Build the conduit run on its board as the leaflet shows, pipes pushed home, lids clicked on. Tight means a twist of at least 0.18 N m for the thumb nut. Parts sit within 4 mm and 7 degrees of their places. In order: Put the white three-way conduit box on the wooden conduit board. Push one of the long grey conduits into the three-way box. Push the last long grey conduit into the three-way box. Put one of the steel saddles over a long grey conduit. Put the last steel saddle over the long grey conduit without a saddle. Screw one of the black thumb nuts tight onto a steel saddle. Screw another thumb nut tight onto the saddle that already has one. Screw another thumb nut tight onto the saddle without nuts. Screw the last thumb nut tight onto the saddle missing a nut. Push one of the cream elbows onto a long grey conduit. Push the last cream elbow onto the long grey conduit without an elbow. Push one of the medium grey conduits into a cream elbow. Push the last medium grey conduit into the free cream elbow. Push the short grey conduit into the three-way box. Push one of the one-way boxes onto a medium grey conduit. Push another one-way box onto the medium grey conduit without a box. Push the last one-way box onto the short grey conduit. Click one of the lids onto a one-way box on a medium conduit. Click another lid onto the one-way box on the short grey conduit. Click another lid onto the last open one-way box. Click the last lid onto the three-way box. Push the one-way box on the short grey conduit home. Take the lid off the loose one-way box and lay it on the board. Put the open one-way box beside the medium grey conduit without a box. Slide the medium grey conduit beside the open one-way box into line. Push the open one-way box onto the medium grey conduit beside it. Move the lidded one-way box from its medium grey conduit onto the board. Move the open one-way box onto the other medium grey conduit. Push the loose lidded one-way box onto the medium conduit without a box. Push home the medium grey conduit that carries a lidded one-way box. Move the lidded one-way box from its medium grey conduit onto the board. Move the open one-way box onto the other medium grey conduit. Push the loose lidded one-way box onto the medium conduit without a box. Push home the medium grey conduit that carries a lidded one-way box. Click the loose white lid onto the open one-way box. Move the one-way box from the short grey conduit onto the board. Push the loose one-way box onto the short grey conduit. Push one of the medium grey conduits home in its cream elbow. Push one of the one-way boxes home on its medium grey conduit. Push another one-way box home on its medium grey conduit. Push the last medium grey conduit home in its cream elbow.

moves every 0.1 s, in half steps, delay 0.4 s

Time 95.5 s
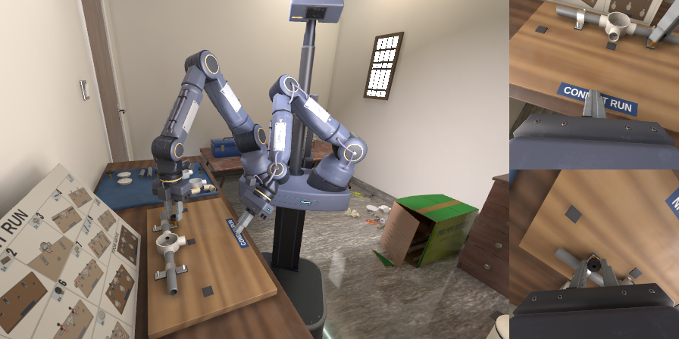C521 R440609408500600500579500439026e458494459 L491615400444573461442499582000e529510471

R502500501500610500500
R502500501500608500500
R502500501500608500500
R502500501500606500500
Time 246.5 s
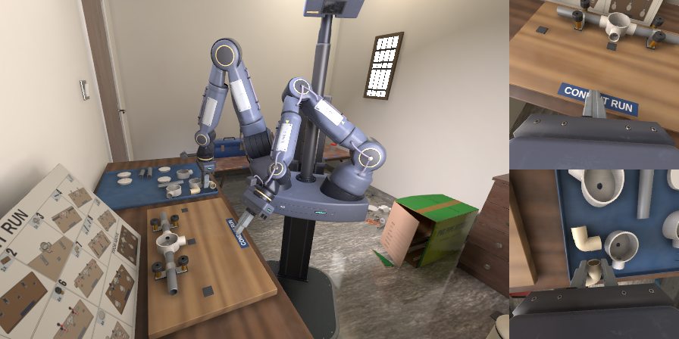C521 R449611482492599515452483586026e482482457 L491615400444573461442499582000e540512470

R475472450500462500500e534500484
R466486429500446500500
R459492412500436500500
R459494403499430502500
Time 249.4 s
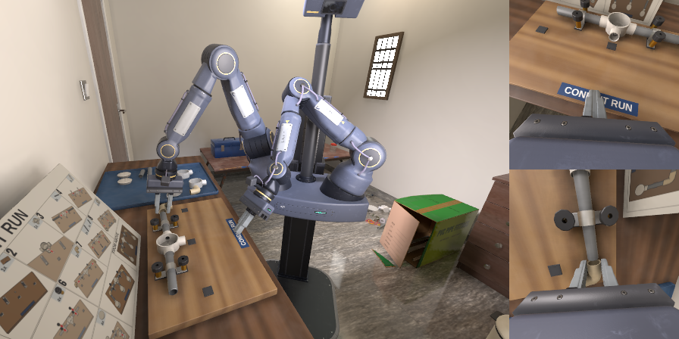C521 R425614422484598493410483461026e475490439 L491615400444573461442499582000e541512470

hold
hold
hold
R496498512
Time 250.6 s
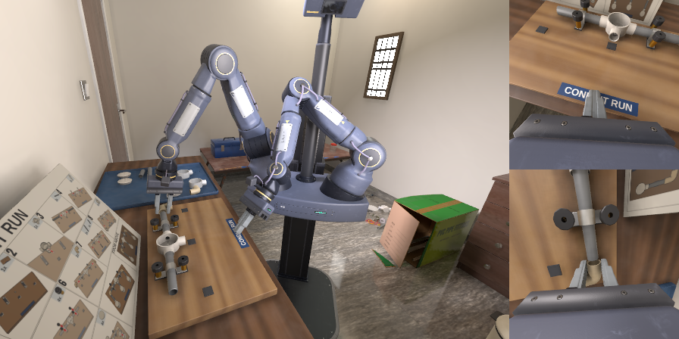C521 R424610423484598493410483461026e475489441 L491615400444573461442499582000e541512470

R533480438502470501500
R540494431502466501500
R541496429500464500500
R541498429498462499500
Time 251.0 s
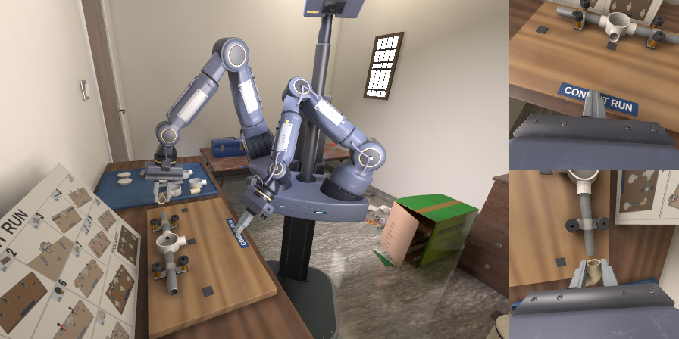C521 R428599416485598491416483449026e483484448 L491615400444573461442499582000e540512470

R542498427498462499500
R542496432500464500500
R543496430500462500500
R544496428500462500500
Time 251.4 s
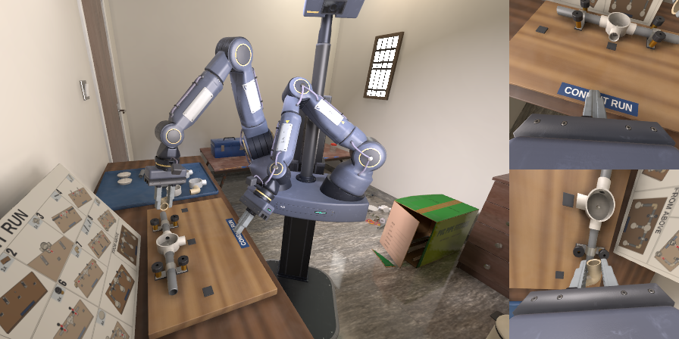C521 R435598402487599488430483431026e485484444 L491615400444573461442499582000e541512470

R541496429500464500500
R541496429498464499500
R540496431498462499500
R542496432500462500500
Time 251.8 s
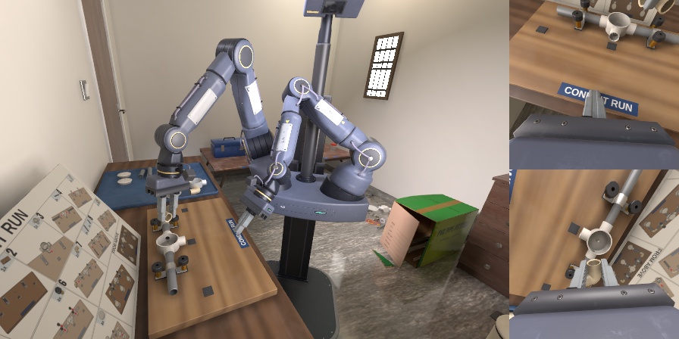C521 R443598386491599486452483414026e486486438 L491615400444573461442499582000e541512470

R542496432500464500500
R542496432500464500500
R542496432498464499500
R542496432498464499500
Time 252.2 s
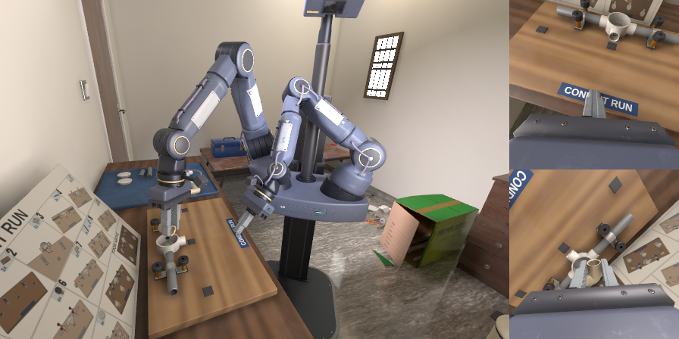C521 R452597371496599484478483404026e487490431 L491615400444573461442499582000e541512470

R542496432500464500500
R543498430500464500500
R541498433497464501500
R536502442497468501500
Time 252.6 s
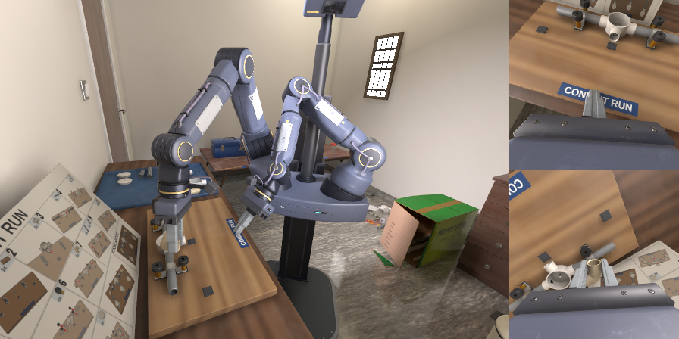C521 R461597353501599483509483402026e487495424 L491615400444573461442499582000e541512470

R532510449500472500500
R521532466500482500500
R511552483500490500500
R505548496
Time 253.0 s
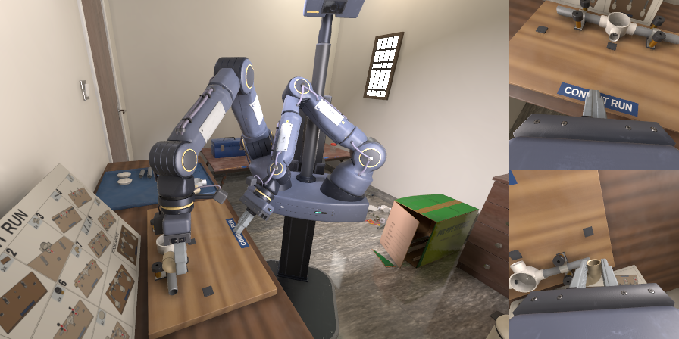C521 R468597341505599484531483406026e488501415 L491615400444573461442499582000e541512470

R503530499
R502514501
R504508502
hold
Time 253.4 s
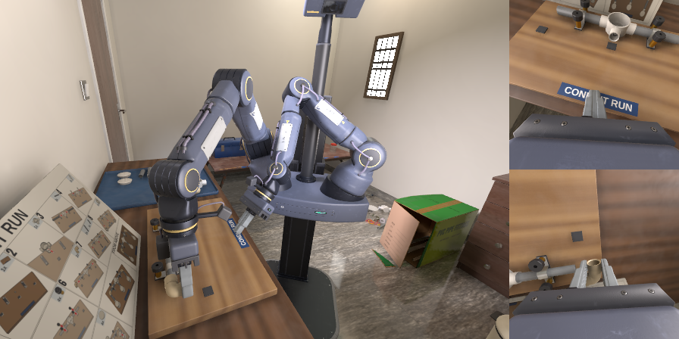C521 R471606335507599485539483410026e487508409 L491615400444573461442499582000e541512470

R502500501
hold
hold
hold
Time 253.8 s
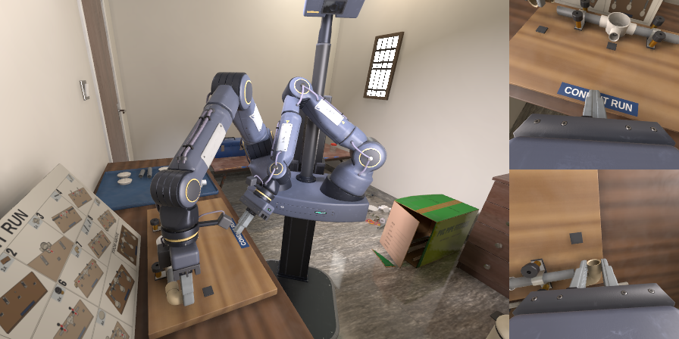C521 R471608335507599485539483410026e487509408 L491615400444573461442499582000e541512470

R503518504
R501536507
R498532512
R496514516
R495504518
R494500515
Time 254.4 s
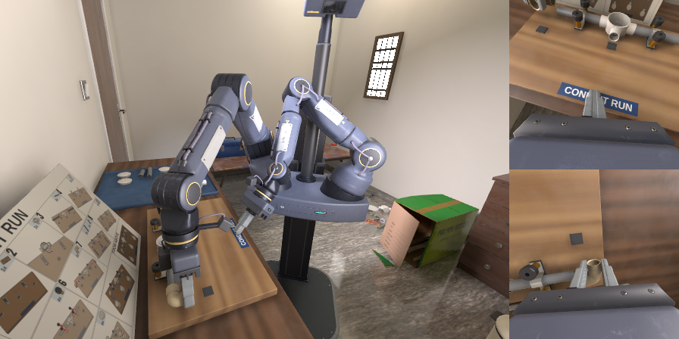C521 R471613336507599485539484410026e487511407 L491615400444573461442499582000e541512470

R492500514
R492500514
hold
R493502512504502502500
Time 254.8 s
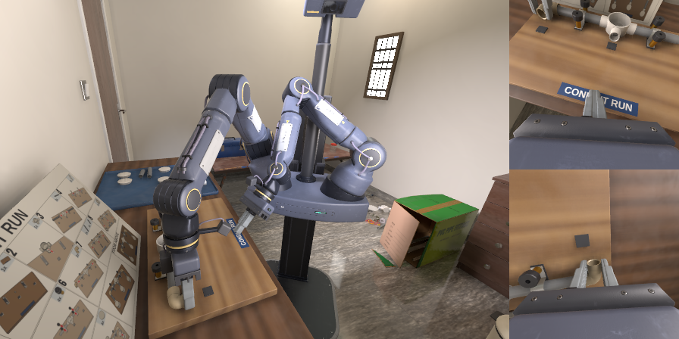C521 R470614338507598483540482410026e485510408 L491615400444573461442499582000e541512470

hold
R494502511
R493502512
R489504521
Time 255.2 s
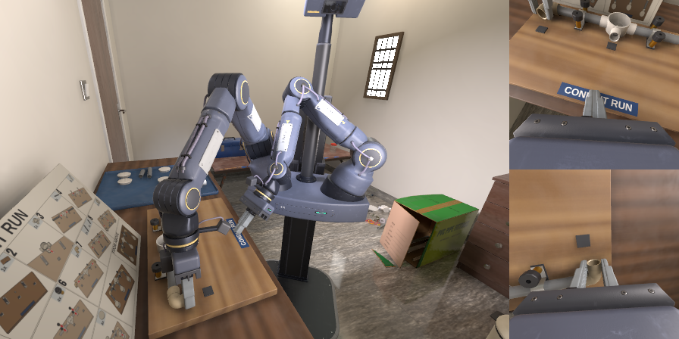C521 R470614339507598483540482410026e485510409 L491615400444573461442499582000e541512470

R485504528
R484506534
R481508535
R483508532
R485508528
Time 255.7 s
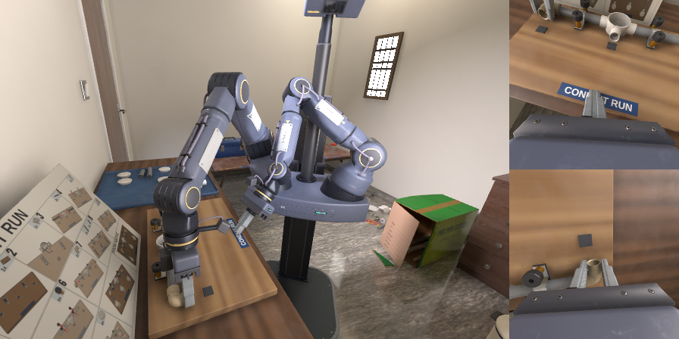C521 R470614340507598482541481411026e484509410 L491615400444573461442499582000e541512470

hold
hold
hold
R492506514
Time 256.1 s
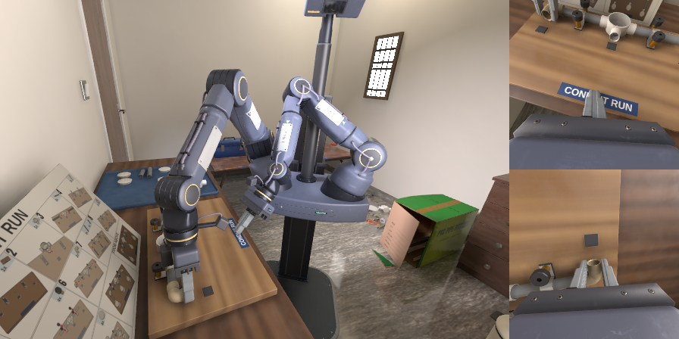C521 R469614342507598482541480411026e483508411 L491615400444573461442499582000e541512471

R498502508
R500502504
R500500504
R500500504
hold
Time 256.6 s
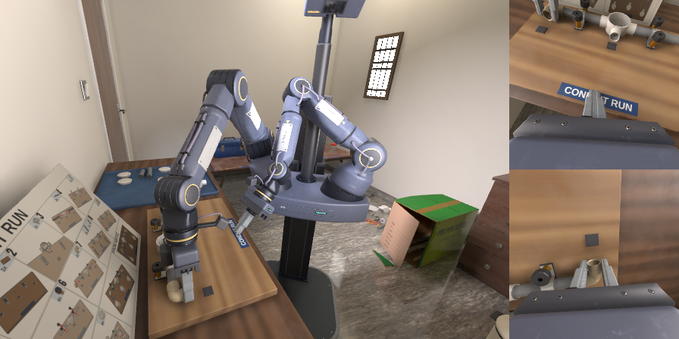C521 R469614342507598483540482410026e484508411 L491615400444573461442499582000e541512471

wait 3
R501498503
R501498503500500500510
R501498503500500500506
hold
hold
R503494499
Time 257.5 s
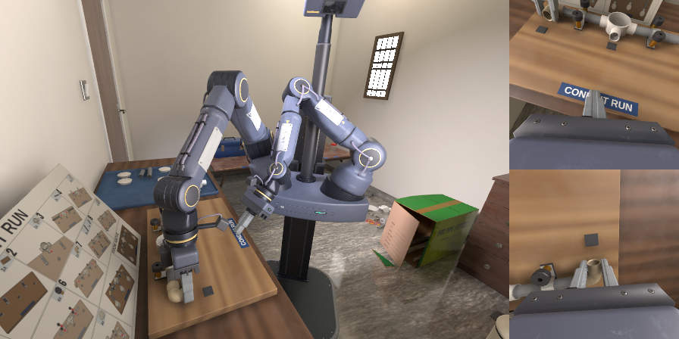C521 R469614342507598484540482410026e484508410 L491615400444573461442499582000e541512470

R503468499
R503444504500498500508
R498436520500494500500
R493444542502486501500
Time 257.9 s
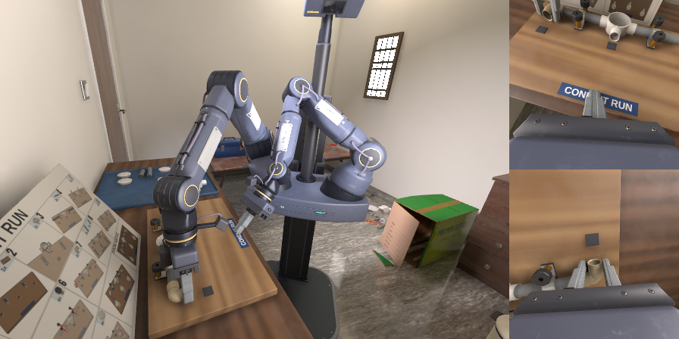C521 R468614342507598484540482410032e484508410 L491615400444573461442499582000e541512470

R488464569502476501500
R483484591504468502500
R479496602503464504500
R480498603503464504500
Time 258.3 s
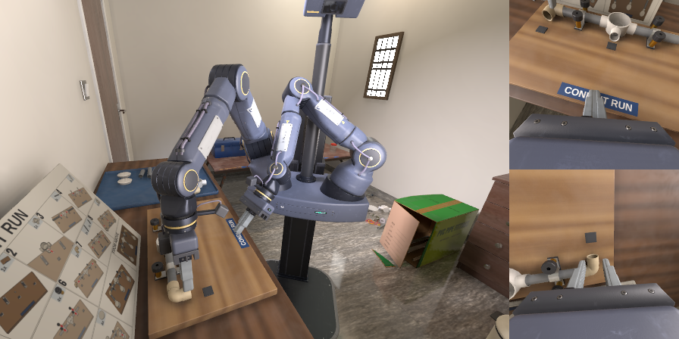C521 R468602346508598484544483412040e484501417 L491615400444573461442499582000e541512470

R479496605504464502500
R479496605505464503500
R479496602505464503500
R480496600503464504500
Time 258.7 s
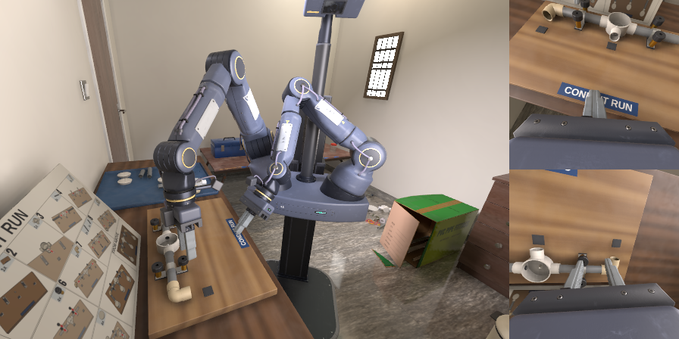C521 R464600364509599488563485424040e479493431 L491615400444573461442499582000e541512470

R479496602503462504500
R478496604503462504500
R478496604503464504500
R478496604503464504500
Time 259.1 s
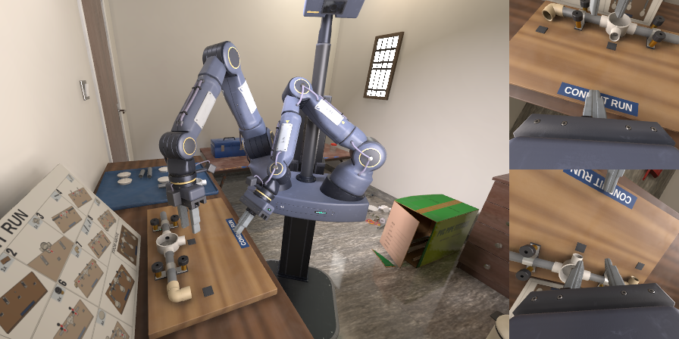C521 R459599390510599493583488446040e475487446 L491615400444573461442499582000e541512470

R480496600503464504500
R479496602503464504500
R478498604502462505500
R478498599502462505500
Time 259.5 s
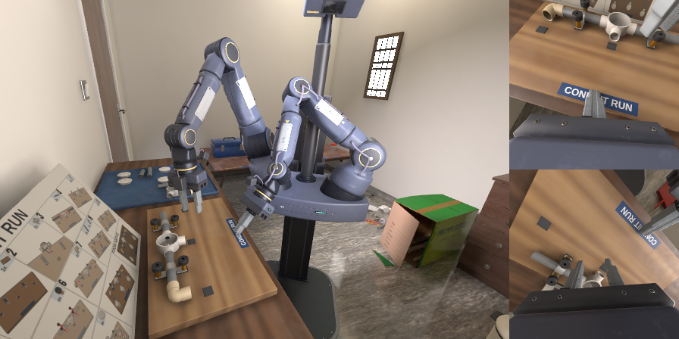C521 R455599410509600496594491468040e475484462 L491615400444573461442499582000e541512470

R478496599503464504500
R478496599501464503500
R478496599500464504500
R477496601500464504500
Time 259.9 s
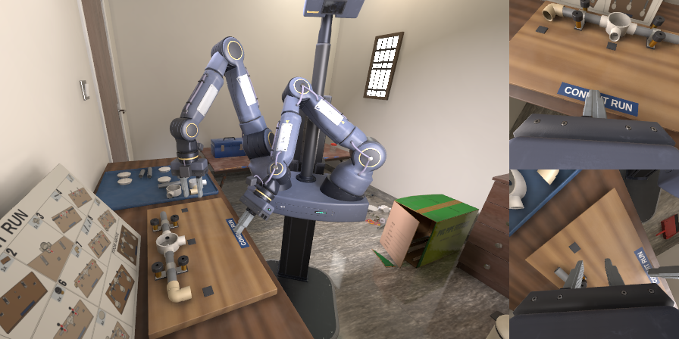C521 R450598432506600499600494496040e479481476 L491615400444573461442499582000e540512470

R478496599500464504500
R478498599500462504500
R481504590500466504500
R481512576501472503500
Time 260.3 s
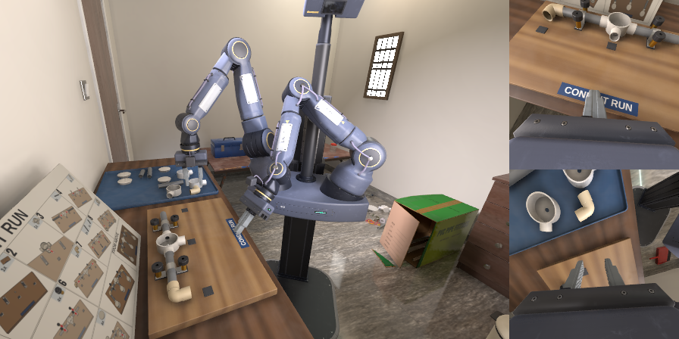C521 R446598454503600500597497523040e486480487 L491615400444573461442499582000e540512470

R489532546501482503500
R496552520501490503500
R499546506502496501500
R499528502
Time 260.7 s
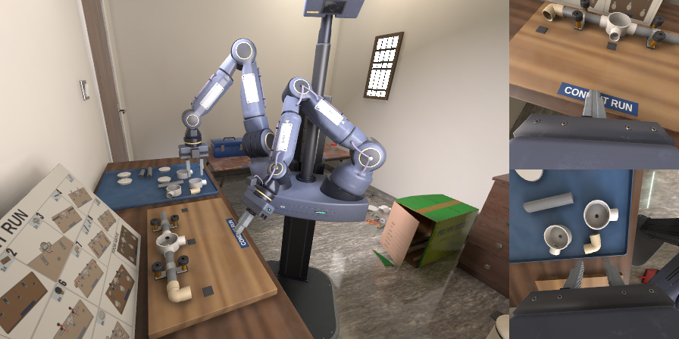C521 R442598475501600499589500547040e489480490 L491615400444573461442499582000e540512470

R502516501
R502508501
hold
hold
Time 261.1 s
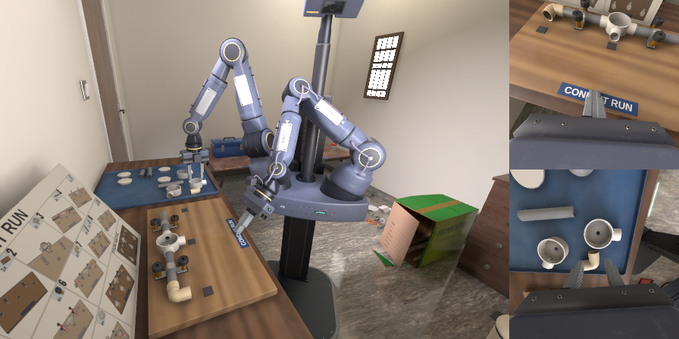C521 R440607480500600500585500552040e479481477 L491615400444573461442499582000e541512470

hold
hold
hold
R504498497
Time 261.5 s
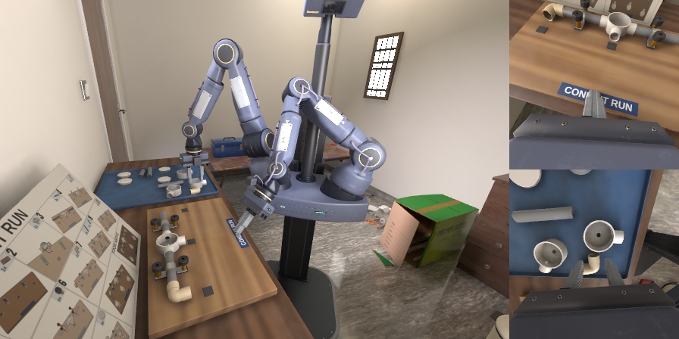C521 R440609480500600500585500552040e478482475 L491615400444573461442499582000e541512470

hold
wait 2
R501518498
R502536496
R501540498e452526446
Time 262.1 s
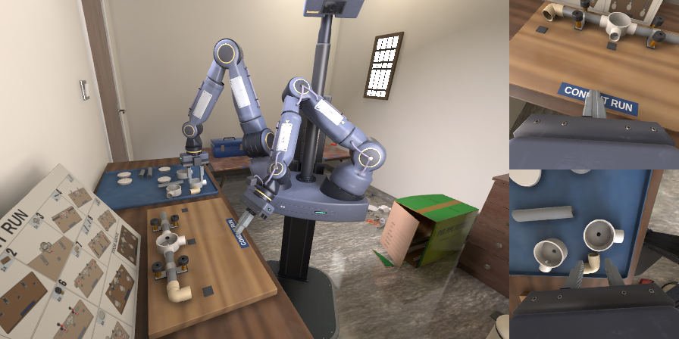C521 R440609480500600500585500552040e478482475 L491615400444573461442499582000e541512470

R502534501
R503524499
R503512499
R503504499
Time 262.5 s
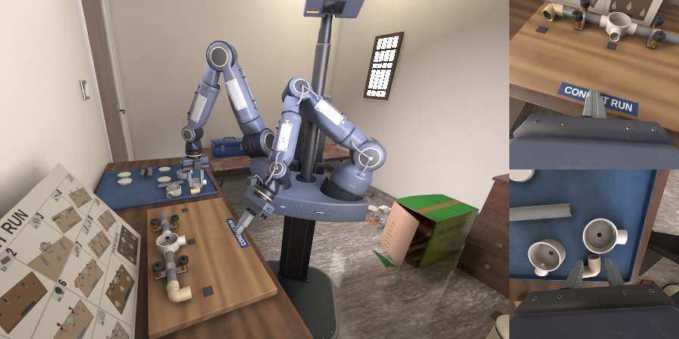C521 R440615479500600500585500552040e470485466 L491615400444573461442499582000e541512470

R502502501
hold
hold
R501498498500500500460
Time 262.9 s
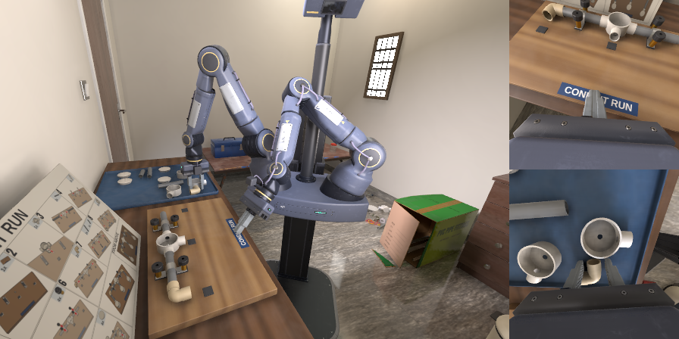C521 R440619479500600500585500552040e466488464 L491615400444573461442499582000e541512470

hold
hold
hold
hold
hold
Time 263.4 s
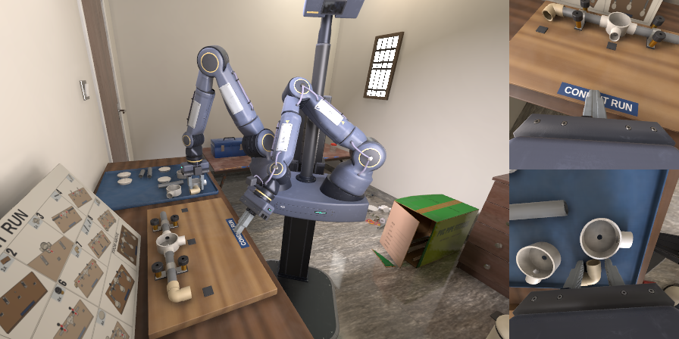C521 R440619479500600500585500552040e466488464 L491615400444573461442499582000e541512470

hold
hold
R500468500
R501438498
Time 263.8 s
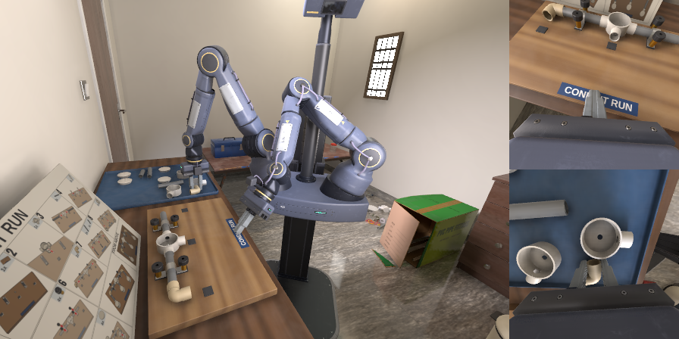C521 R440619479500600500585500552025e466488464 L491615400444573461442499582000e541512470

R505432496
R504438497500504500500e571476616
R501442498500508500500e563490614
R497454494502520501500e545498568
R497472480502534501500e518500521
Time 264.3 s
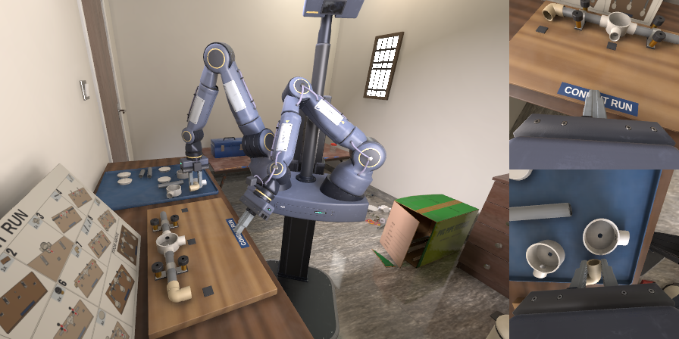C521 R440611479500600500585500553025e478482474 L491615400444573461442499582000e541512470

R495488468501548498500e496498491
R491494461498562499500
R491498459500568500500
R491498459500570500500
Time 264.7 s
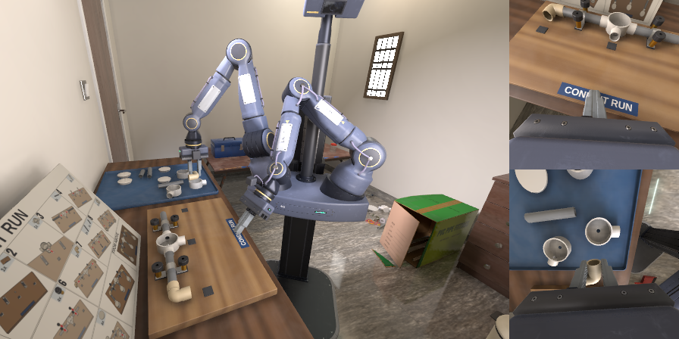C521 R440600478499600500590501543025e488481489 L491615400444573461442499582000e541512470

R492496459500570500500
R492496459499570502500
R492496457497572501500
R491498459498570499500
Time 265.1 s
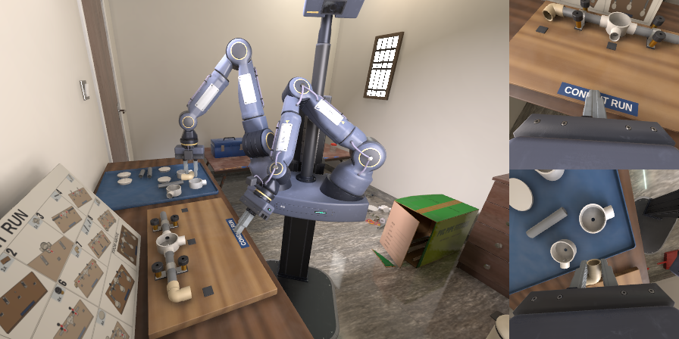C521 R437599470500600500600500498025e484480485 L491615400444573461442499582000e541512470

R491498459500570500500
R491496459500568500500
R493496458500570500500
R492496457497572501500
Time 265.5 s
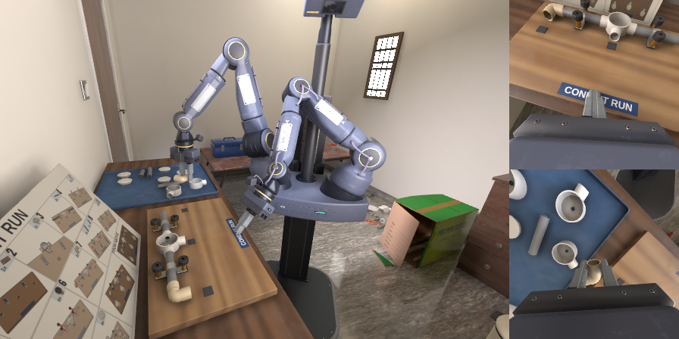C521 R435599461500600499585500448025e481481480 L491615400444573461442499582000e541512470

R491498459497570501500
R490496460500570500500
R491496459500570500500
R491496459500570500500
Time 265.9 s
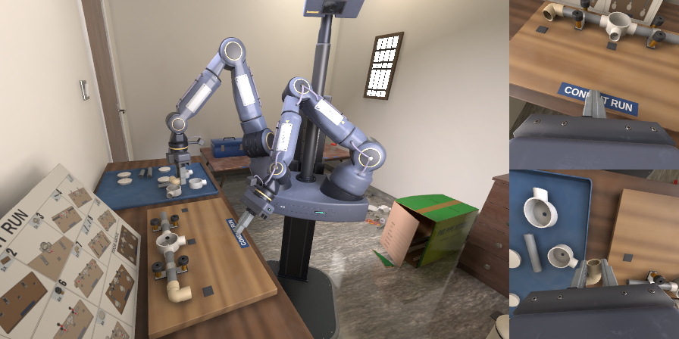C521 R432598452500600500548500412025e479482476 L491615400444573461442499582000e541512470

R492498459500570500500
R492498459499570502500
R491496459499572502500
R491496459498570499500
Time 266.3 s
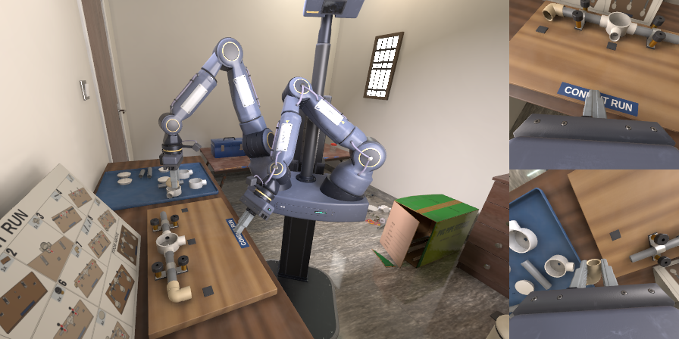C521 R429598442500600500491500400025e476483470 L491615400444573461442499582000e541512470

R491496459498570499500
R491498461500568500500
R493500467499560502500
R495506472499548502500
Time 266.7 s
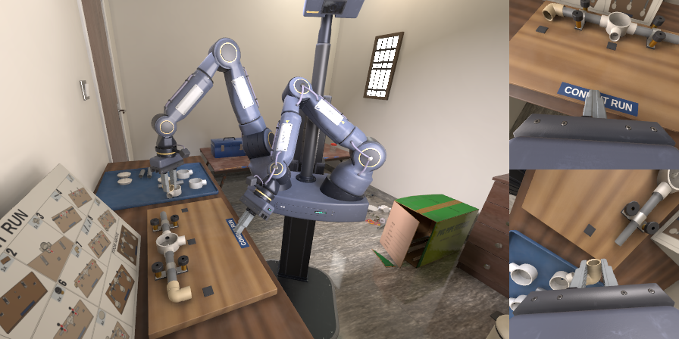C521 R427598434499600500447499415025e474484463 L491615400444573461442499582000e541512470

R496528482500532500500
R499552490500518500500
R500550496500508500500
R503534499
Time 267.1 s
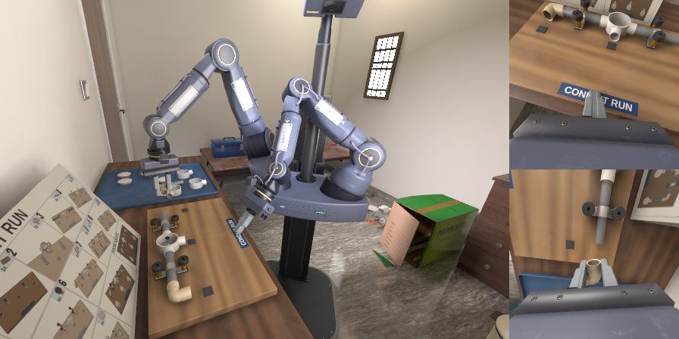C521 R425598426499600499414499448025e473485456 L491615400444573461442499582000e541512470

R502518501
R502508501
R502502501
hold
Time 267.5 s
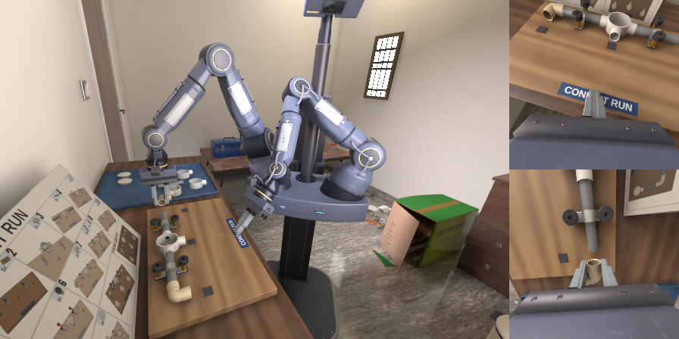C521 R424608424500600500409500460025e470490448 L491615400444573461442499582000e541512470

hold
hold
hold
hold
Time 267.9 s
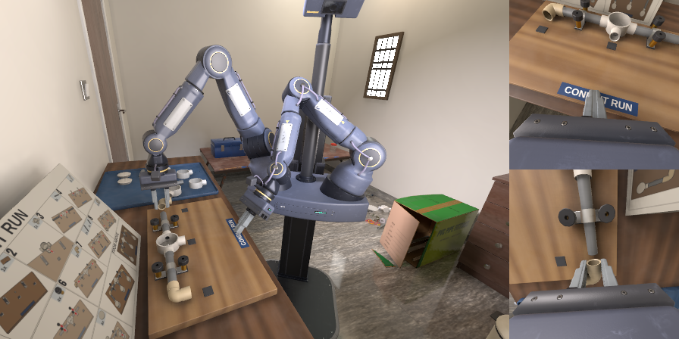C521 R424609424500600500409500459025e469490447 L491615400444573461442499582000e541512470

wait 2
R503518504
R504536502498502499500
R506532494
R509514487
R511504483
R509500484
R506500489
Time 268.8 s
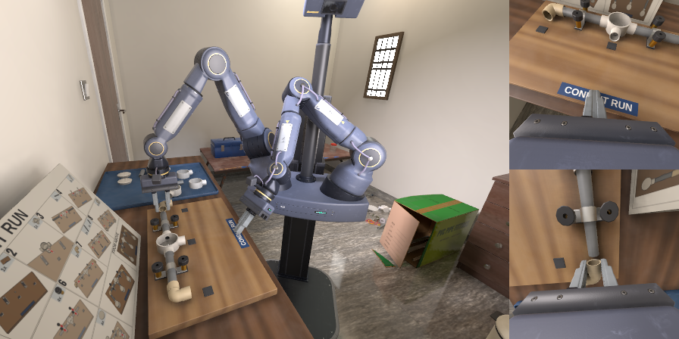C521 R424614424500600499408500460025e466493444 L491615400444573461442499582000e541512470

R507500488
hold
hold
hold
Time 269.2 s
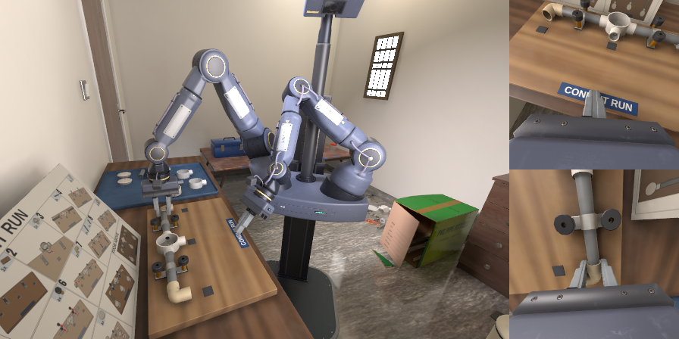C521 R426615422500600500408500460025e467493442 L491615400444573461442499582000e541512470

R507498492
R507498490
hold
R506496489
hold
R506496489
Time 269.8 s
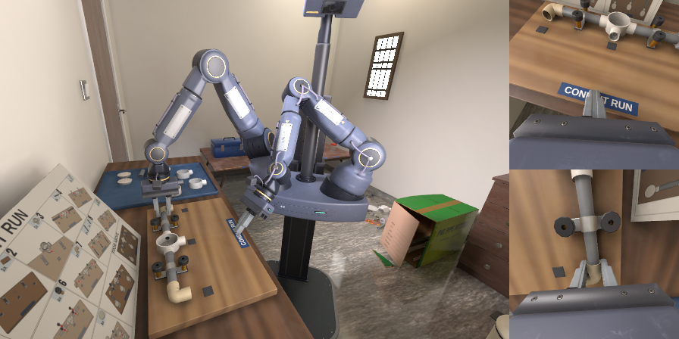C521 R426615421500600500408500460025e467493442 L491615400444573461442499582000e541512470

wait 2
R510498482
R514500474
R515500472
R514500474
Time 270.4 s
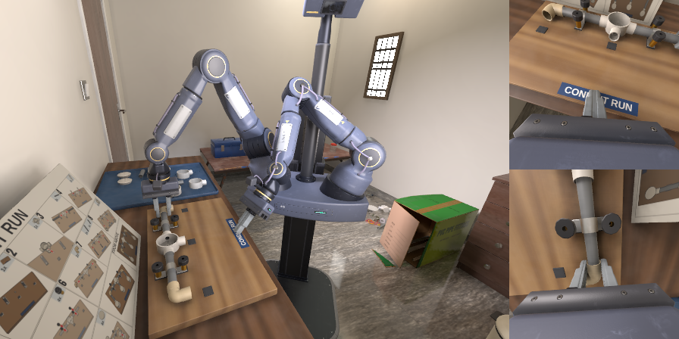C521 R426615421500600500408500460025e467493442 L491615400444573461442499582000e541512470

R511500479
R510500481
hold
hold
